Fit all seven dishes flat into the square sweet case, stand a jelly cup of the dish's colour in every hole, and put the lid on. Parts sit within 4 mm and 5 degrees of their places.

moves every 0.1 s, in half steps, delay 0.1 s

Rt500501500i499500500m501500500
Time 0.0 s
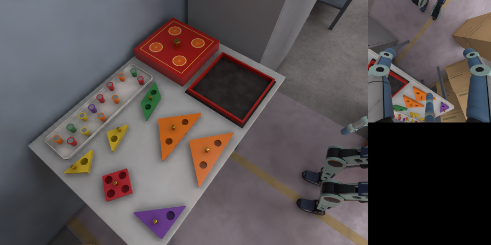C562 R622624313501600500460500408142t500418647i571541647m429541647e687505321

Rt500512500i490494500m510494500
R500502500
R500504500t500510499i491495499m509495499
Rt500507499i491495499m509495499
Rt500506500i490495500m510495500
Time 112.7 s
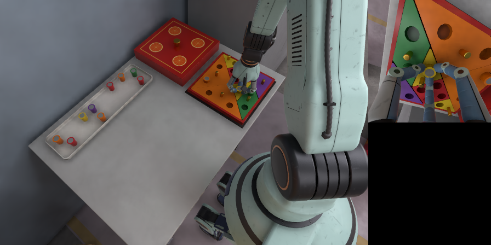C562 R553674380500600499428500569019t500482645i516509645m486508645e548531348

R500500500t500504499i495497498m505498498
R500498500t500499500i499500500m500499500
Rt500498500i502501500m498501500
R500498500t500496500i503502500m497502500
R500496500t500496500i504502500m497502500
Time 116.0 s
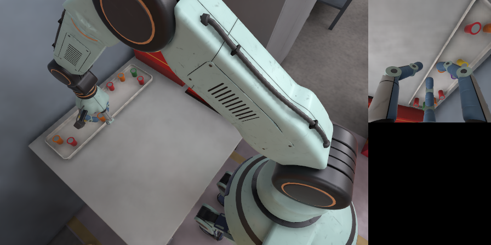C562 R428661341497600501423497564034t500475647i521512646m478513646e489540314

R398500467500498503500
R397502468
R399508468500498503500
R404520469
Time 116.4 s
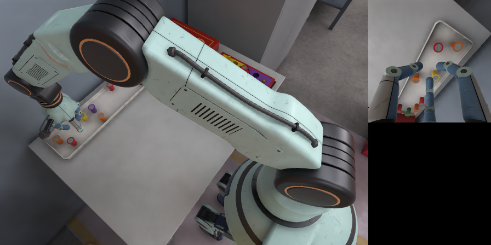C562 R406661334495600501422496563034t500475647i521512646m478513646e479553310

R413530473
R445536484
R478534493
R496520499
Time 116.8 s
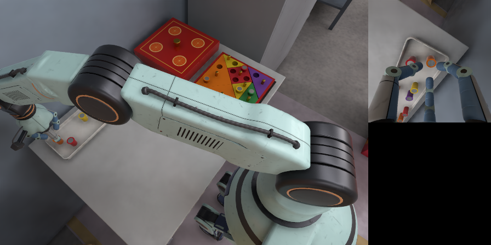C562 R388667328495600501422496562034t500475647i521512646m478513646e470574306

R499506502
hold
hold
hold
R500506500
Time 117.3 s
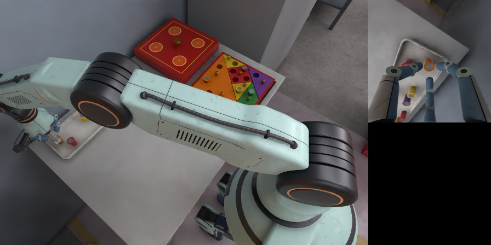C562 R387670328494600501422495562034t500475647i521512646m478513646e469576306

R498514499
R498520499
R500522500t500501500
R500518500t500504498i495497498m504497498
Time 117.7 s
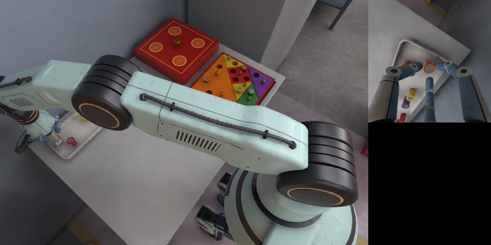C562 R387672328494600501422495562034t500475647i521512646m478513646e469578306

R500512500t500505500i496498500m503498500
R500508500t500504500i492495500m509495500
Rt500503501i498499501m507496501
Rt500504500i496498500m503498500
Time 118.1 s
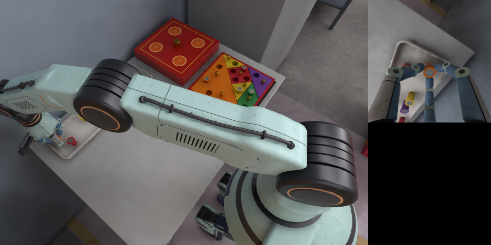C562 R387675328494600501422495562025t500480646i517510646m482510646e469580306

R500498500t500502499i497498499
R500486500t500506497i492495496m506497496
R504468501t500509495i488493493m512493493
R527452507
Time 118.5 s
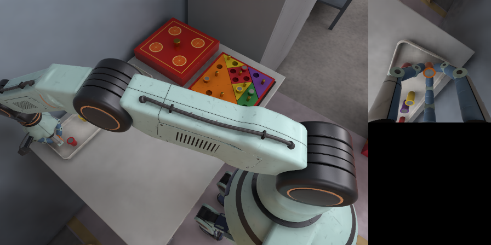C562 R387674328494600501422495562021t500481646i515509647m484509647e469579306

R552444514500502500500
R579454518498506499500
R596474521498508499500t500508497
R602490523500510497500i490495495
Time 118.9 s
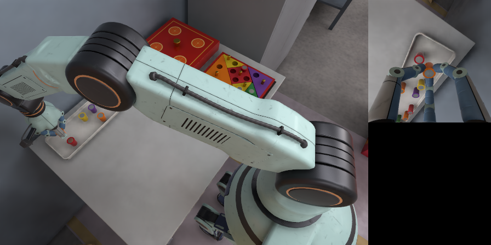C562 R398664330494600501423495564019t500482646i514508646m485509646e475560308

R604498525500514497500
R602500523498514496500
R602500523498512496500
R602500523500512497500
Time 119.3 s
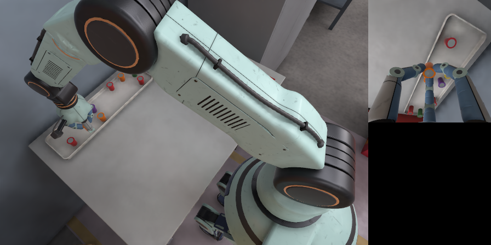C562 R420663335495600501429495571019t500482646i514508646m484509646e486544312

R604500525498514499500
R604500525497514498500
R604502525498514496500
R602502523500512497500
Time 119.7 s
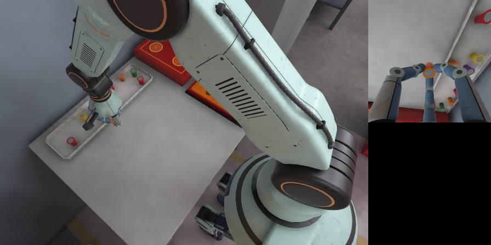C562 R443663341495600500437497577019t500482646i514508646m484509646e496533315

R604500525500512497500
R602500523500514497500
R602500523500514497500
R602500523500512497500
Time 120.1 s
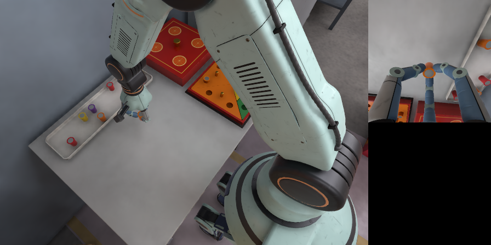C562 R466663346496600500445498583019t500482646i514508646m484509646e506527318

R604500525500512497500
R604500525500514497500
R604500525500514497500
R604502525500512497500
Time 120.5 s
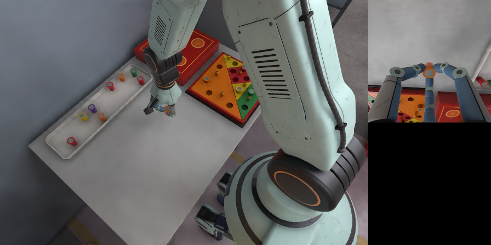C562 R488663351497600500453499588019t500482646i514508646m484509646e516522322

R602502523500512497500
R604500525500514497500
R604500525500514497500
R604502525500514497500
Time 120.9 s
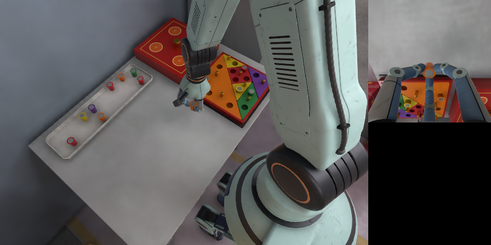C562 R511663356498600500462500593019t500482646i514508646m484509646e526519326

R602504523500512497500
R602512523501510496500
R591520522501506496500
R564526515
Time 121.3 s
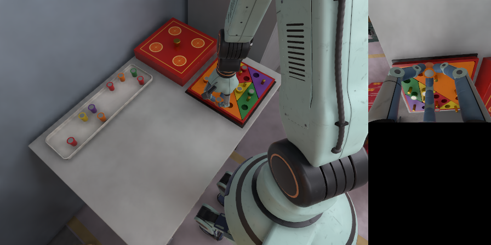C562 R533664361499600499471500596019t500482646i514508646m484509646e536519332

R536524509
R515516504
hold
hold
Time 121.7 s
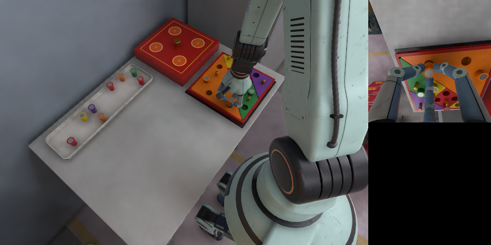C562 R542668363500600499472501596019t500482646i514508646m484509646e540522337

R500500500500502500500
hold
hold
hold
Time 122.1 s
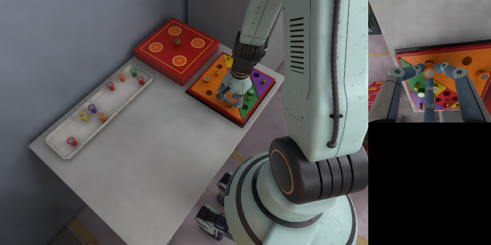C562 R542668363500600499473501596019t500482646i514508646m484509646e540522337

R498506499
R498512499m510493494
R499514502
R499516502
R500518500
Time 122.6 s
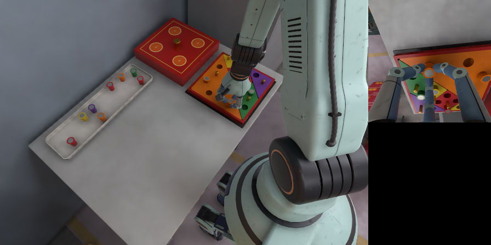C562 R542670363500600499473501596019t500482646i514508646m484508646e540524339

R501518498
R500510500
hold
hold
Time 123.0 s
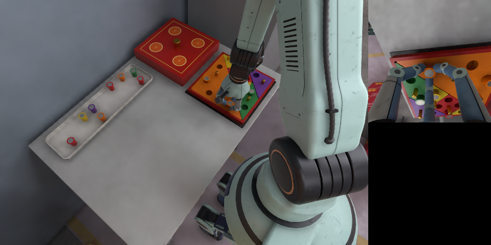C562 R542674363500600499473501596019t500482646i514508646m484508645e539527342

hold
Rt500504498i495498498m505497498
R500498500t500499500i499500500m501500500
Rt500498500i502501500m498501500
R500496500t500496500i504502500m497502500
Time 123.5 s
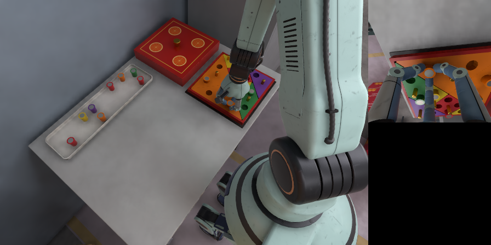C562 R542674363500600499473501596021t500481646i515509646m484509646e539526342

R500496500t500494500i507504500m495503500
R500494500m495503500
R500482500
R496468499
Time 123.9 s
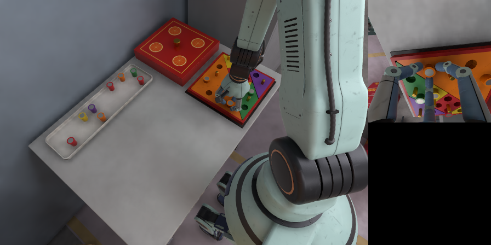C562 R542673363500600499473501596032t500475646i521512646m479511646e540526341

R470454490
R439448482
R414462479t500503499i496498499m504498499
R402480475t500499500i501500500m499501500
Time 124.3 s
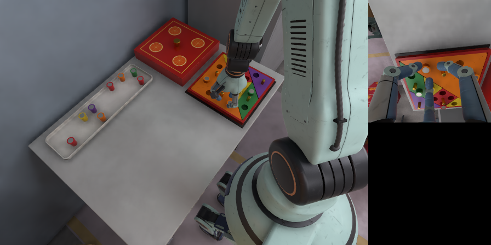C562 R536663361500600500473500596036t500474646i522513646m477512646e537519331

R395492474499500502500t500503499i496498499m504499499
R396498473t500498501i501501501m499501501
R394500471t500503499i496498499m504498499
R393500473t500506498i492495497m508495497
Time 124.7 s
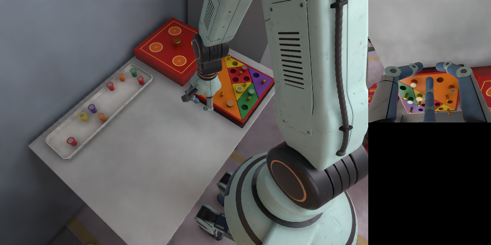C562 R514661356500600500472501596032t500476646i520512646m479512646e527518325

R396500473t500500501i502501501m499501501
R396500473m496502502
R394500471
R394502471
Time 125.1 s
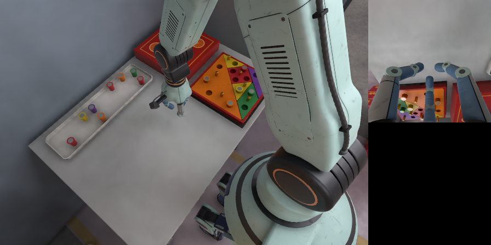C562 R491661350501600500472500596030t500477646i519511646m481511646e517520320

R396500473t500499500
R396500473
R396500473
R396500473499498502500
